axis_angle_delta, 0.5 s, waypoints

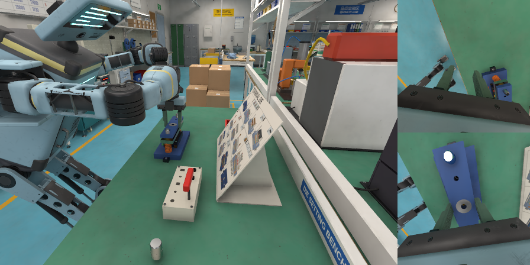R 511 -78 107, 0 1 -100, 97 -26 0, 50. L 464 182 166, 0 -1 -100, 71 -71 1, 45. Base. Camera 506 -919 449, 13 90 -42, 99 -14 0

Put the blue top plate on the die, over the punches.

right position: 0.0 -0.1 -0.1; rotation: 0.18 -0.64 0.75 0.1; gripper: 6.5
left position: 0.0 0.0 0.0
base: 0.0 0.0 0.0
